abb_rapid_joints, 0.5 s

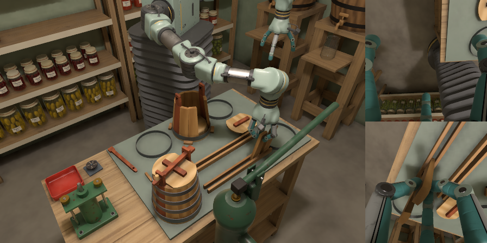R joints 80 38 -73 45 -140 111 -6, 627 -428 149, 0 -1 -100, -90 43 0, 9, tips 0 -16 146, 8 8 144, -7 8 144. L joints 97 13 -86 79 -125 119 -64, 544 27 276, 0 0 -100, 0 -100 0, 142, tips 0 82 147, 71 -41 147, -71 -41 147. Torso joints 410. Base. Camera 742 -1198 856, -38 66 -65, 88 47 -4
T_ROB_R: MoveAbsJ [79.8,38.2,-73.1,44.6,-140.0,111.5,-5.6], vmax, fine, tool0;
T_ROB_R: g_MoveTo 9.0;
T_ROB_R: Set_thumb [0.0,-16.1,146.2];
T_ROB_R: Set_index [8.2,7.8,143.8];
T_ROB_R: Set_middle [-6.6,7.6,143.9];
T_ROB_L: MoveAbsJ [97.1,12.9,-86.3,78.9,-124.7,118.8,-63.6], vmax, fine, tool0;
T_ROB_L: g_MoveTo 142.1;
T_ROB_L: Set_thumb [0.0,82.0,146.6];
T_ROB_L: Set_index [71.1,-41.0,146.5];
T_ROB_L: Set_middle [-71.1,-41.0,146.5];
Set_torso [409.9];
Set_base [0.0,0.0,0.0];

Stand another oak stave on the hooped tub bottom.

T_ROB_R: MoveAbsJ [83.3,42.0,-74.9,53.2,-140.0,116.6,-5.4], vmax, fine, tool0;
T_ROB_R: g_MoveTo 0.0;
T_ROB_R: Set_thumb [0.0,-2.8,140.0];
T_ROB_R: Set_index [6.1,-2.8,140.9];
T_ROB_R: Set_middle [-5.7,-3.9,141.1];
T_ROB_L: MoveAbsJ [97.1,13.0,-86.2,79.0,-124.7,118.9,-63.5], vmax, fine, tool0;
